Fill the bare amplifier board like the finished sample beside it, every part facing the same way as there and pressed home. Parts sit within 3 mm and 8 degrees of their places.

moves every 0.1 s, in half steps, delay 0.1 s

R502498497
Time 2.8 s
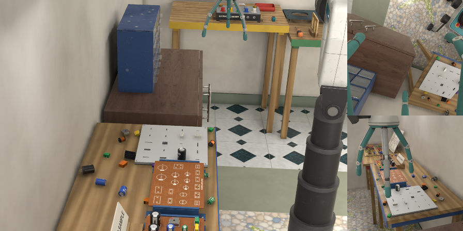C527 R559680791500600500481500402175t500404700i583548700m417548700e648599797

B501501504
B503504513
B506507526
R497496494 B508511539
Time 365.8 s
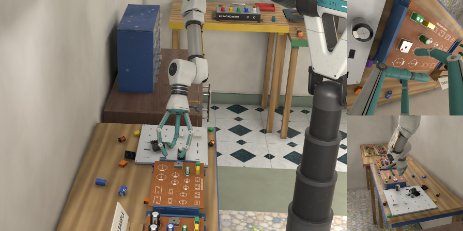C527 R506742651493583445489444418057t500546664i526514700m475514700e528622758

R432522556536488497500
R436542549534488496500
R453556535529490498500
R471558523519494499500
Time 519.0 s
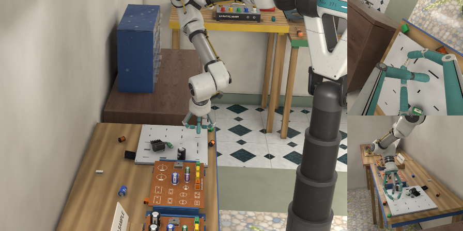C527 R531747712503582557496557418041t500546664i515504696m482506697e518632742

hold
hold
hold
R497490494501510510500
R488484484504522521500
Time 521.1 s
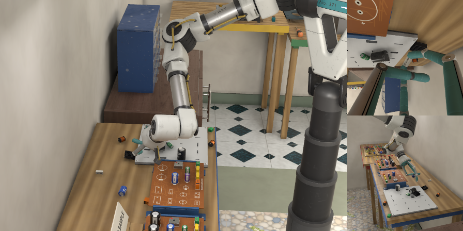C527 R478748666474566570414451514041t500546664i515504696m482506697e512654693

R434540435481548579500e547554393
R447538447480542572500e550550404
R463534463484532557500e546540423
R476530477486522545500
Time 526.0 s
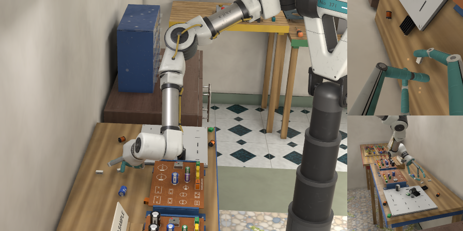C527 R461750653463559572505578438054t500546664i523514699m477513699e512648668

R502510501512482479500
hold
hold
hold
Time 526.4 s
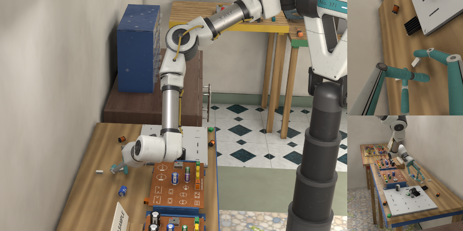C527 R461752653463559572527581447054t500546664i523514699m477513699e513648666

hold
Rt500487512
hold
Rt500486512
Rt500486510
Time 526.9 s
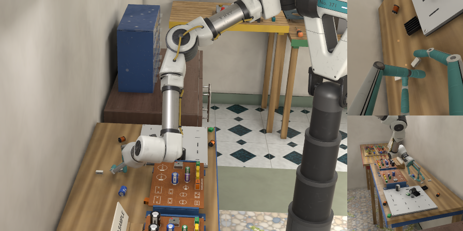C527 R461752653463559572527581447047t500535674i523514699m477513699e513648666

Rt500488509
Rt500491507
hold
hold
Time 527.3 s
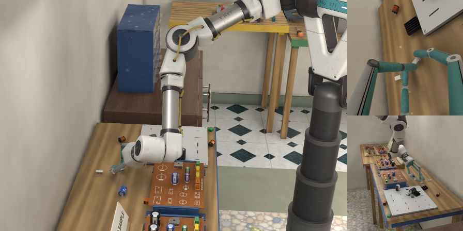C527 R461752653463559572527581447037t500521685i523514699m477513699e513648666

Rt500500501
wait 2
R504508500498504499500
R504520500498508499500
R504526500
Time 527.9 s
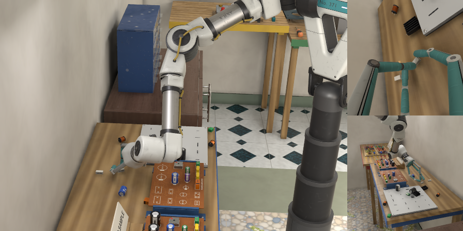C527 R461753653464560572527580447036t500519687i523514699m477513699e513649666

R504526500
R502516501
R503510499
hold
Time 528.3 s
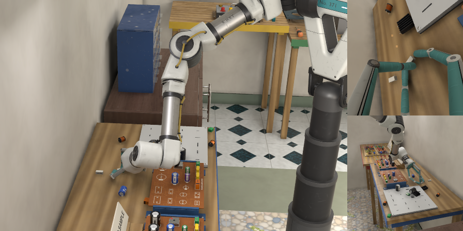C527 R461758653466560573526580446036t500519687i523514699m477513699e516653663

Ri500500501
Rm500501501
Ri500502501m500502502
R503498502i500503501m500503502
Ri500504501m500504502
R501498503502504501500i500505500m500505501
R499498502505510503500i500505500m499506500
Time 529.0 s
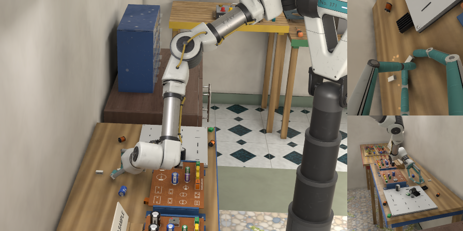C527 R461758653466560572526580446035t500519687i523513700m477512700e516653663

R500498500505512503500
R503502499
R504502500502504501500
hold
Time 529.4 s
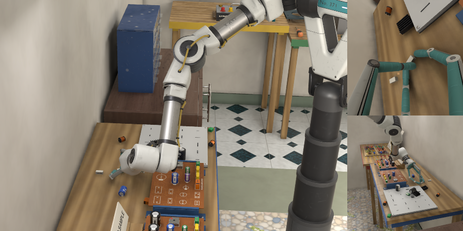C527 R461758653469558576522582446036t500519687i523514700m478515700e519655659

hold
hold
Ri490494500m511492500
Ri480488495m519487495
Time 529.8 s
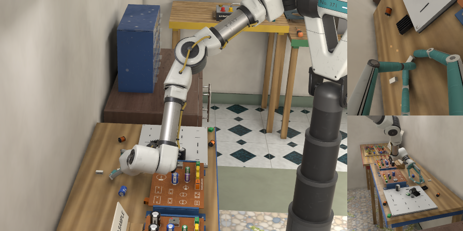C527 R461758653469557576521582447035t500519687i523514700m478514700e520656659

Ri484489496m517489495
Ri487495496m514495495
Ri487500497m513501497
Rm512502497
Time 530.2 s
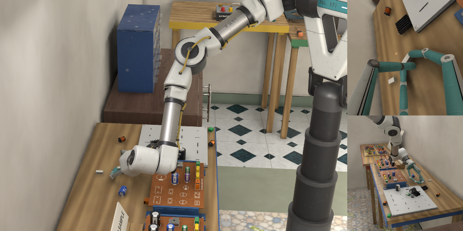C527 R461758653469558576521582447023t500519687i517505699m484504699e520656659

Rm512501497
Ri487498496
Rm513498496
hold
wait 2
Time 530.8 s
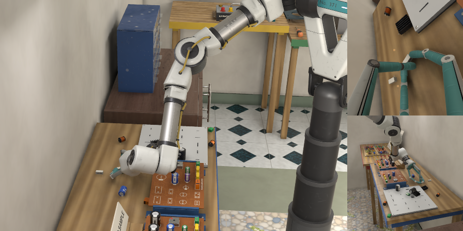C527 R461758653469558576521582447024t500519687i517507699m484506699e520656659

hold
R503496502
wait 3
R506476497498500495500
R511458493497498489500
R519444483490494473500e455436534
R528442475483488456500
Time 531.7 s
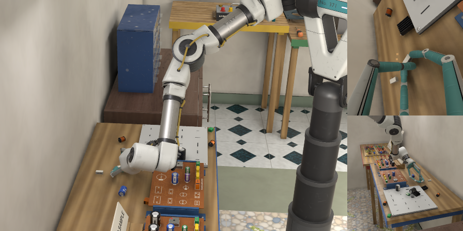C527 R462756653471559575524581446024t500519687i517507699m484506699e517653661

R538442462478484442500
R547448453471480433500
R552454444468476431500
R556460442465474432500
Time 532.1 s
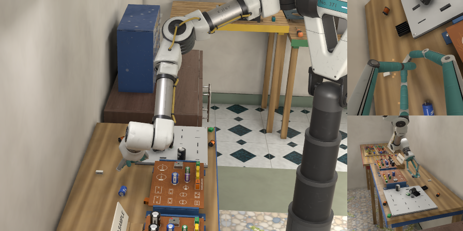C527 R468748646484574565550563441024t500519687i517507699m484506699e509641669

R560468439462472433500
R559474437459470435500e489480528
R561480438457470439500e493488521
R561486438453470441500
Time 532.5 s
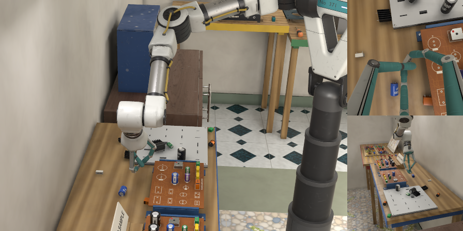C527 R479743635508588547578524442024t500519687i517507699m484506699e506635676

R561492438450468442500
R559498441448468445500
R556502442444468448500
R554506445443470450500
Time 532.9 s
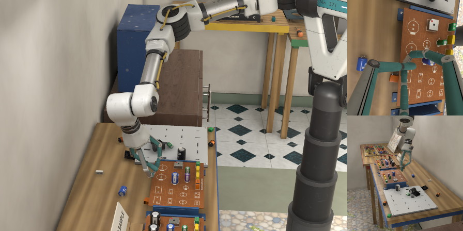C527 R490742623532591525588480458024t500519687i517507699m484506699e506636679

R547510453445472455500
R538516462450476462500
R529522473460482473500e515534481
R522524482471488482500
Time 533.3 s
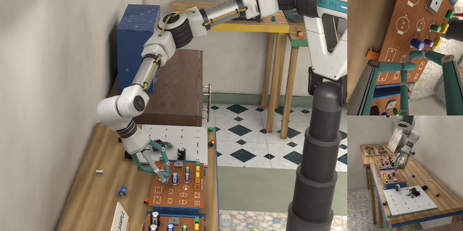C527 R500744613554584504583447484024t500519687i517507699m484506699e508643679

R513516489
hold
hold
hold
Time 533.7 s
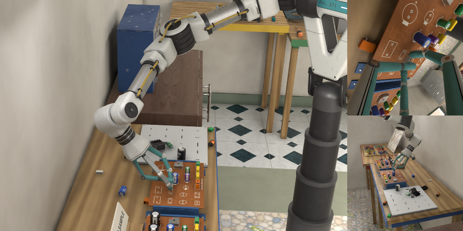C527 R502747610561579497579439496024t500519687i517507699m484506699e509646677

R503504502498500499500
R502512504497500498500
R502514504
R503512502
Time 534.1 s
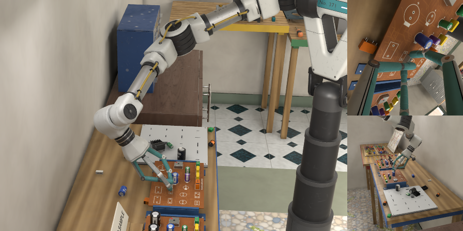C527 R502748610562579496579438497024t500519687i517507699m484506699e510647676

R504506498
R504502493
R502500492
R503500490
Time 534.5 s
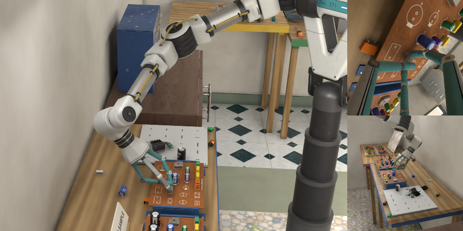C527 R502750610562578495578438497024t500519687i517507699m484507699e511648675

hold
R505498496500500500500
R504498500
R504500505
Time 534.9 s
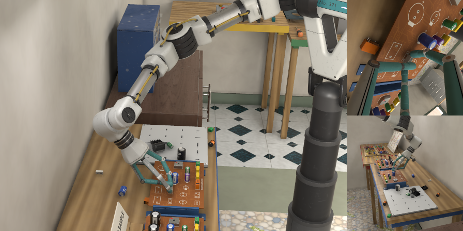C527 R502750609562578496578438497024t500519687i518508699m485507699e511648673

R504502505
R504502505
hold
hold
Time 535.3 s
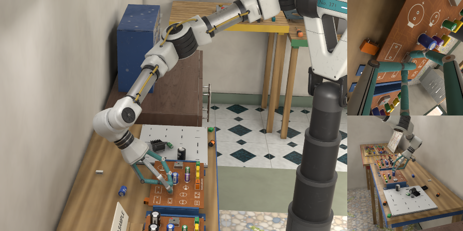C527 R502750609562578496578438497025t500519687i517508699m484507699e511649674

R503502502t500486507
Rt500484509
Rt500487507
Rt500486507
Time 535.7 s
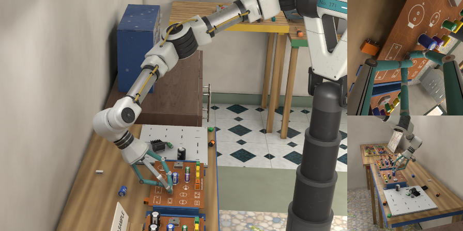C527 R502750609562578495578438497019t500511692i517507699m484507699e511649674

Rt500479509
Rt500475510
Rt500474510i487499497m513499496
hold
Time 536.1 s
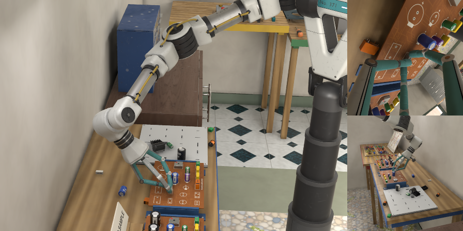C527 R502750609562578495578437497017t500509693i517505699m484505699e511649674

hold
R503508502
R503510502
R503514502
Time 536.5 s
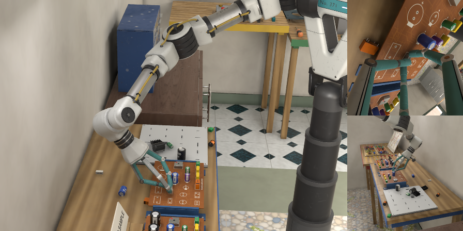C527 R502750609563578495578437497016t500508694i517505699m484505699e511649673

R503514502
hold
Rt500491503
Rt500486505
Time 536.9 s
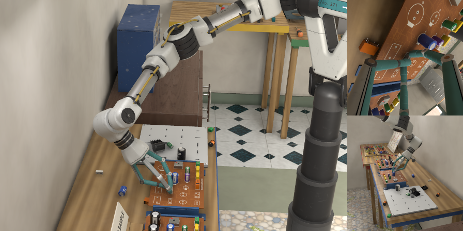C527 R502750609563578495578437497016t500508693i517505699m484505699e512649673

Rt500480507
Rt500475510i487498497m513498496
hold
Rt500508495
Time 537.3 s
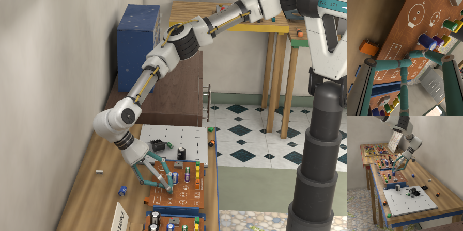C527 R502751609563578495578437497017t500509693i517506699m484506698e512649673

Rt500510494
hold
Ri487496496m513496496
R505504503i487495496m513495496
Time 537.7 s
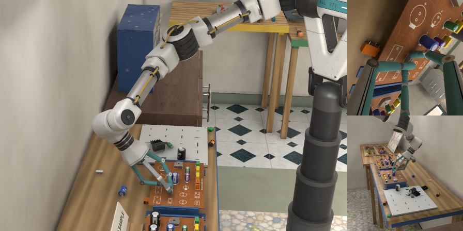C527 R502751609562578496578437497024t500518687i517508699m484508698e512650672

hold
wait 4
R508498502
R511492501
hold
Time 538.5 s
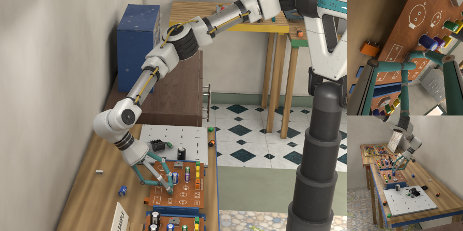C527 R502751609562578495578438497024t500519687i517507699m484507698e512649673

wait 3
Ri492499498m508499498
hold
hold
Rt500503498i501501500m499501500
